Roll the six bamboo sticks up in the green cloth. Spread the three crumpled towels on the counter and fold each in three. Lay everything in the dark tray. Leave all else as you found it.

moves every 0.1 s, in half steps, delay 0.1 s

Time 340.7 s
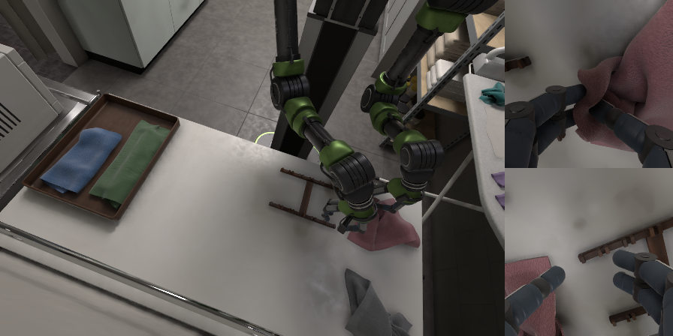C560 R588674302499600500417499556044t500469645i512530647m488530647e546631393 L617679323470595502573525436000t500508642i512490646m488491645e631653413

R564518477499484498500
R545512484498490501500 L501498502501504504500
R531508492498494501500
R515502496
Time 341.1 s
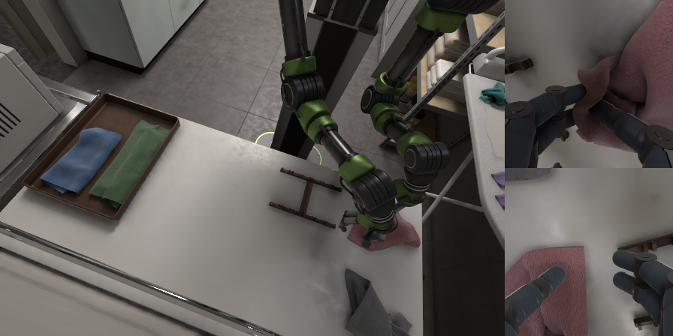C560 R598676298499600500413499549044t500469645i512530647m488530647e551625387 L618679322468594504570527434000t500508642i512490646m488491645e631653412

R504500501499498498500
hold
hold
hold
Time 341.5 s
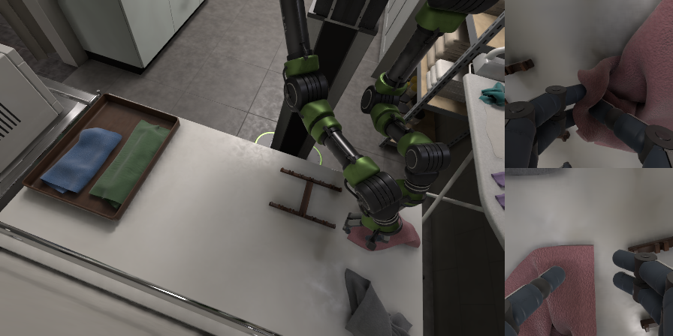C560 R599677298500600500412500548044t500469645i512530647m488530647e552625387 L618679322467594504570527434000t500508642i512490646m488491645e631653412

hold
hold
L497498505
R497498503
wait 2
